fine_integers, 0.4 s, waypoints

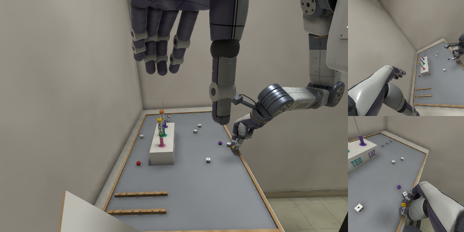R 293 -207 39, 30 17 -94, 4 -99 -17, 2, tips 15 36 125, 16 61 126, 6 44 69, -10 41 60, -21 40 55. L 479 151 363, 11 -23 -97, -40 88 -26, 96, tips 15 12 123, 21 -106 124, 4 -106 125, -13 -107 122, -28 -104 102. Base. Camera 493 349 408, 3 -92 -39, -100 -1 -7
29320,-20681,3932,-29336,-179,-4633,151,1511,3628,12480,1585,6128,12577,596,4430,6858,-959,4088,6039,-2127,4028,5483,47897,15083,36320,-6471,29900,-3895,9600,1503,1198,12309,2109,-10566,12423,397,-10619,12530,-1253,-10690,12154,-2813,-10439,10221,0,0,0

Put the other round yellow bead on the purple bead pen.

31017,-20160,4903,-28942,-2904,-4338,58,1525,4142,12348,1643,5664,12458,587,4412,6886,-967,4122,6005,-2098,4050,5498,47881,15085,36320,-6470,29900,-3895,9600,1502,1196,12309,2111,-10564,12424,395,-10617,12530,-1256,-10692,12153,-2814,-10437,10222,-1,19,-1
